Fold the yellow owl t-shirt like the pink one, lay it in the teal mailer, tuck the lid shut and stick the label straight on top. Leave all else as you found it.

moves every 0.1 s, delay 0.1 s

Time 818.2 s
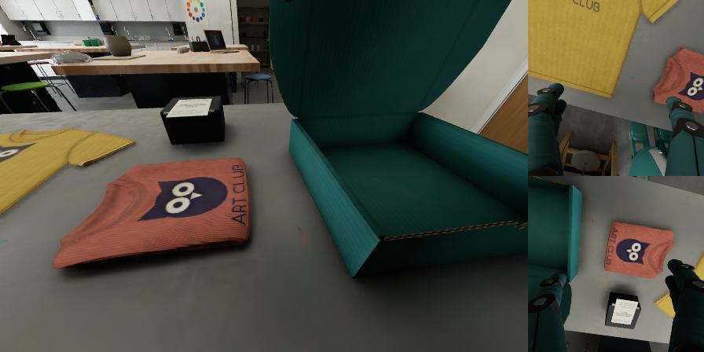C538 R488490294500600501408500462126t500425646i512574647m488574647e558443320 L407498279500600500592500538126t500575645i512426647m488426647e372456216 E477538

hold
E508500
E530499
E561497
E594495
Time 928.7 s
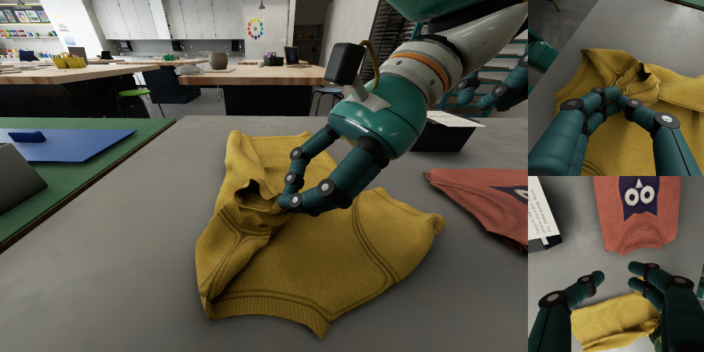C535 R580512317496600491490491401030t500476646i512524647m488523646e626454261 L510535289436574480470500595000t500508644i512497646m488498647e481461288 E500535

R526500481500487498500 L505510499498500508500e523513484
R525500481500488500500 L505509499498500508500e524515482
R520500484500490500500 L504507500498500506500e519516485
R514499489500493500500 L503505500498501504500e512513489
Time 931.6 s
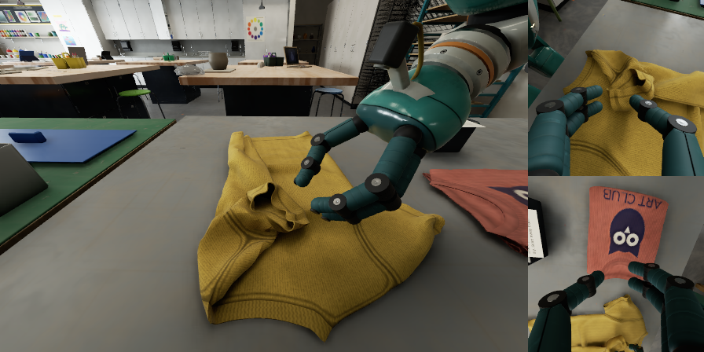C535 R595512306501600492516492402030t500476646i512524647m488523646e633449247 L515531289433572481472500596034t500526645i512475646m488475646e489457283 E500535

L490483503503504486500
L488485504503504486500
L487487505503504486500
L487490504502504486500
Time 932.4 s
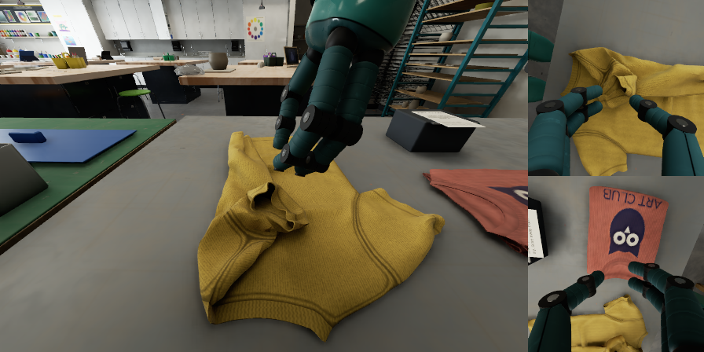C535 R595512306501600492516492402030t500476646i512524647m488523646e633449247 L506520292468594495486500599034t500526645i512475646m488475646e457435292 E500535

L483496505500506486500
L482497505501506487500
L482498504501506487500
L485498504501505489500
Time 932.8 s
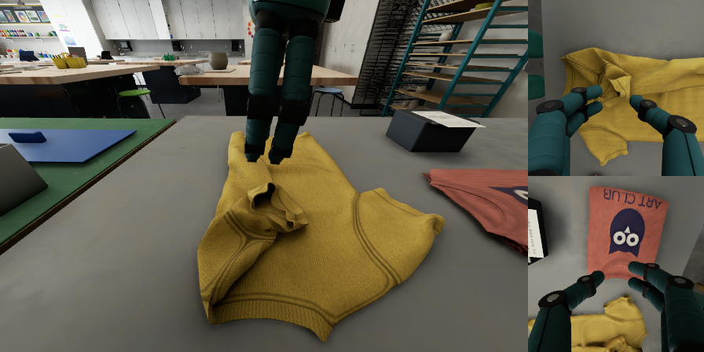C535 R595512306501600492516492402030t500476646i512524647m488523646e633449247 L500518295488599499496501600034t500526645i512475646m488475646e438433293 E500535

L489499503500503492500
L495500501500502496500
hold
L500500500
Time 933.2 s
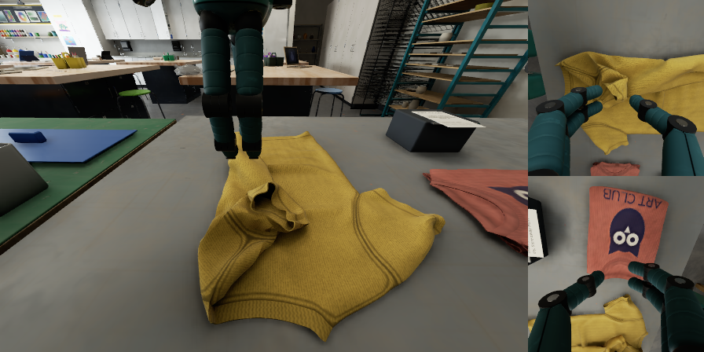C535 R595512306501600492516492402030t500476646i512524647m488523646e634449247 L495518296501600500501500600034t500526645i512475646m488475646e426434292 E500535

hold
Lt500505500i500496500m500496500
L500500500500503500500t500507500i500493500m500493500
L501500500500507500500
L502501499500511500500e504498500
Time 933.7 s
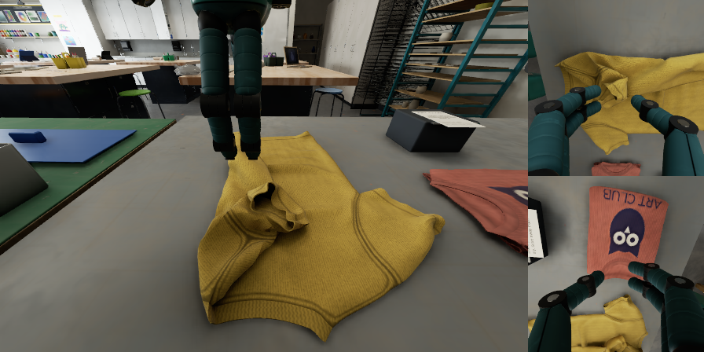C535 R595512306501600492516492402030t500476646i512524647m488523646e633449247 L495518296500600500503500600041t500530646i512472647m488472646e425434292 E500535

L503502499500514500500
L503503499500516500500
L502505498500516500500
L502506498500516500500
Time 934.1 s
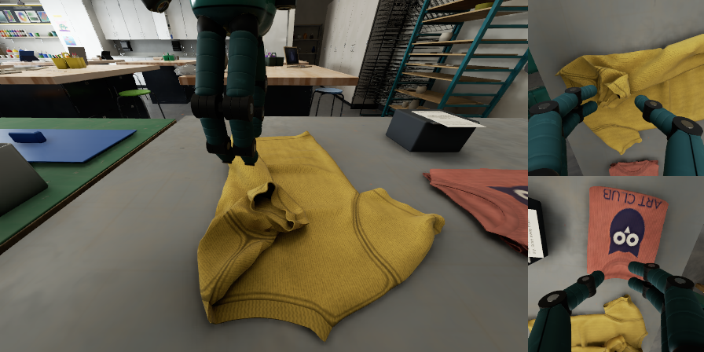C535 R595512306501600492516492402030t500476646i512524647m488523646e633449247 L496519295500600500523500597048t500533646i512468647m488468646e427434292 E500535

L503506498500516500500
L503507498500516500500
L502508498500516500500
L502508499500516500500
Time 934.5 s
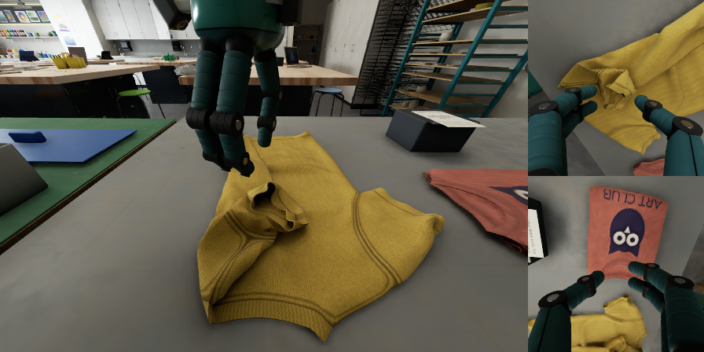C535 R595512306501600492516492402030t500476646i512524647m488523646e633449247 L497522294500600500549500587048t500533646i512468647m488468646e428437294 E500535

L503508498500516500500
L503509498500516500500
L502510498500515500500
L502512498500515500500
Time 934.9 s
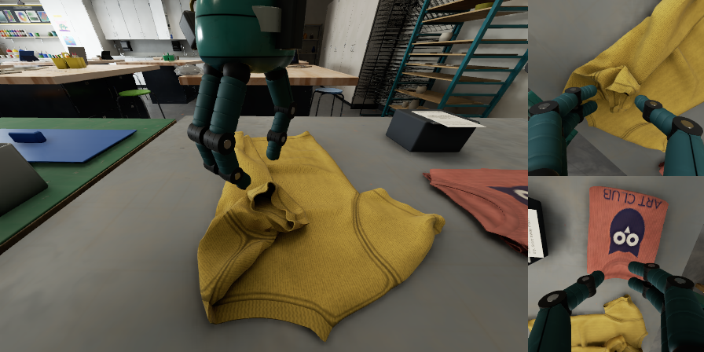C535 R595512306501600492516492402030t500476646i512524647m488523646e633449247 L498525294500600500566500575048t500533646i512468647m488468646e429440295 E500535

L502513497500515500500
L502514498500512500500
L501515499500508500500
L500516500500504500500
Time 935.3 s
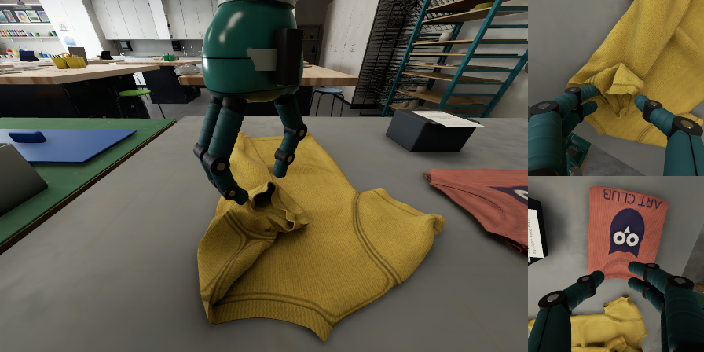C535 R595512306501600492516492402030t500476646i512524647m488523646e633449247 L499531293500600500580500559048t500533646i512468647m488468646e431444296 E500535

L500516500e504506502
L500513500
L501508500
R500499500 L500504500
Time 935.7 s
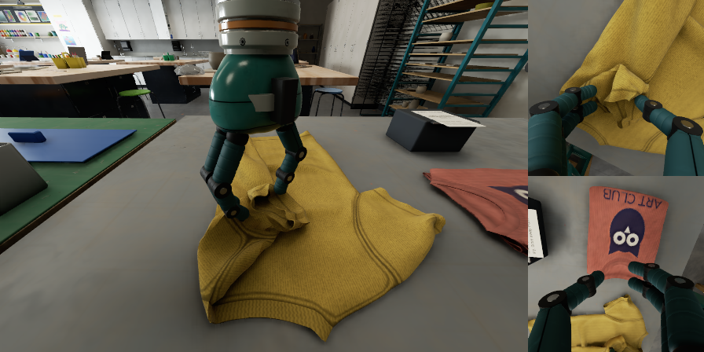C535 R595512306501600492516492402030t500476646i512524647m488523646e633449247 L499537293500600500583500556048t500533646i512468647m488468646e432447297 E500535

hold
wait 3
Lt500495500i500505500m500505500
hold
Lt500495500i500505500
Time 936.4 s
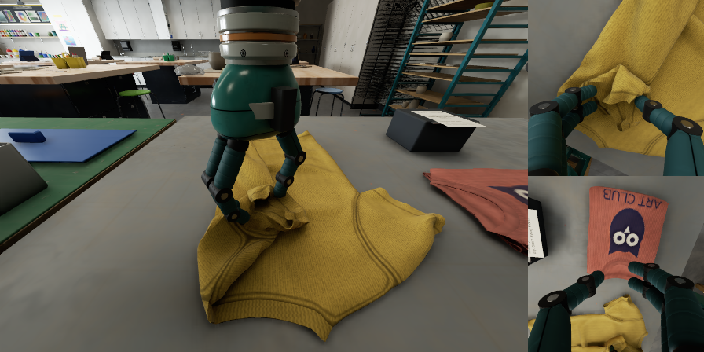C535 R595511306501600492516492402030t500476646i512524647m488523646e633449247 L499538293500600500582500557044t500531646i512470647m488470646e432448297 E500535

Lt500495500i500505500m500505500
Lt500495500i500505500m500505500
Lt500495500i500505500
Lt500495500i500505500m500504500
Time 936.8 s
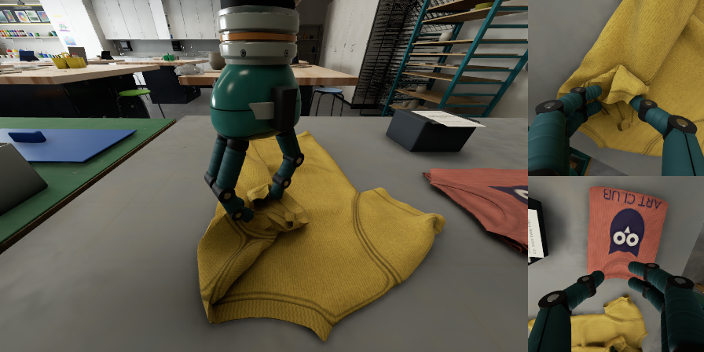C535 R595511306501600492516492402030t500476646i512524647m488523646e633449247 L499538293500600500582500557034t500526646i512475647m488475646e432448297 E500535

Lt500495500i500505500m500504500
Lt500495500i500505500m500504500
Lt500495500i500505500m500504500
Lt500495500i500505500m500504500
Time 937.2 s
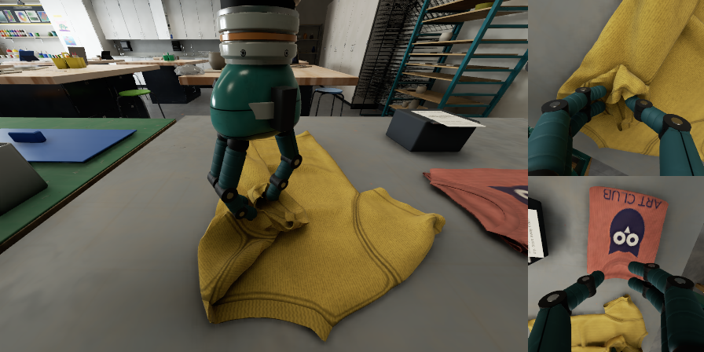C535 R595511306501600492516492402030t500476646i512524647m488523646e633449247 L499538293500600500582500557023t500520646i512480647m488479646e432448297 E500535

Lt500495500i500505500m500504500
Lt500495500i500505500m500504500
Lt500495500i500505500m500504500
Lt500495500i500505500m500504500
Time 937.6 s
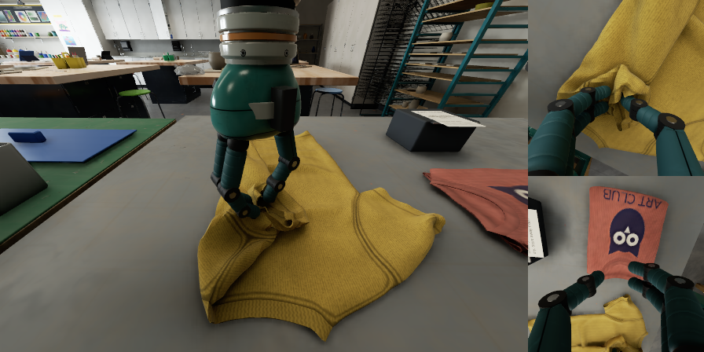C535 R595511306501600492516492402030t500476646i512524647m488523646e633449247 L499538293500600500582500557012t500514646i512486647m488484646e432448297 E500535

Lt500495500i500505500m500504500
Lt500495500i500505500m500505500
Lt500495500i500505500
Lt500495500i500505500m500505500
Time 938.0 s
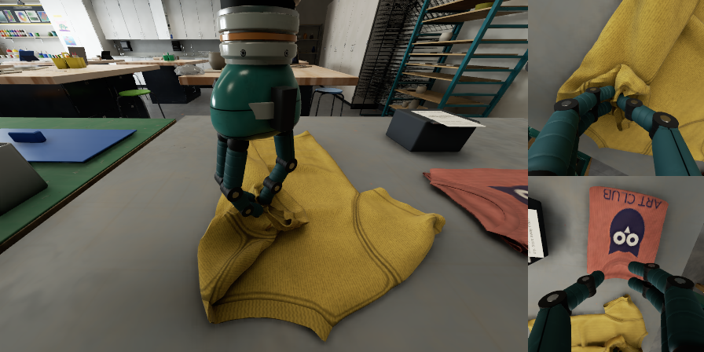C535 R595511306501600492516492402030t500476646i512524647m488523646e633449247 L499538293500600500582500557001t500508646i512492647m488488646e432448297 E500535

Lt500495500i500506500m500505500
Lt500495499i500507499m500505500
Lt500498499m500505500
Li500504498m500506499
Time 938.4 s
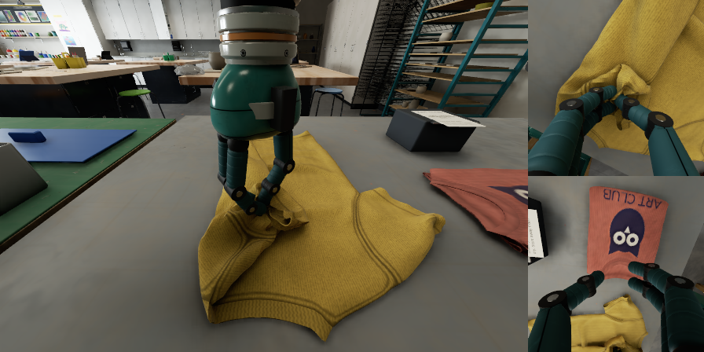C535 R595511306501600492516492402030t500476646i512524647m488523646e633449247 L499538293500600500582500557000t500507647i512493649m488493647e432448297 E500535

Lm500507499
Lt500490495i500509496m500505497
Lt500480489i500517492m500512493
Lt500471482i500524487m500519488
Lt500470481i500526486m500521488
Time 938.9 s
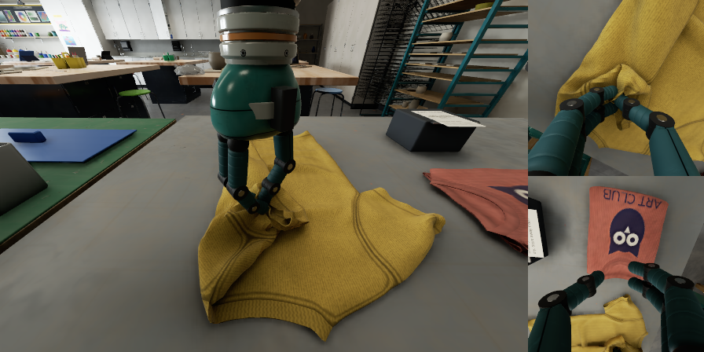C535 R595511306501600492516492402030t500476646i512524647m488523646e633449247 L499538293500600500582500557000t500504645i512494648m488498645e432448297 E500535

hold
Lm500518490
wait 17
L500497501500501500500
L499494502
L499490504500501500500
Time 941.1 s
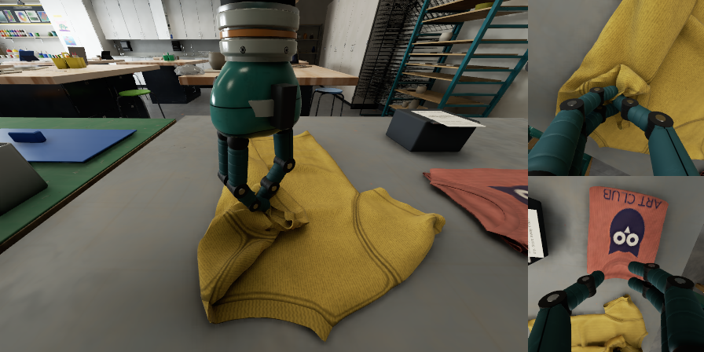C535 R595511306501600492516492402030t500476646i512524647m488523646e633449247 L499537293500600500583500556000t500504645i512494648m488498645e432447297 E500535

L498487505500501500500
L497486506500501500500
L497487505500502500500
L497487506500502500500
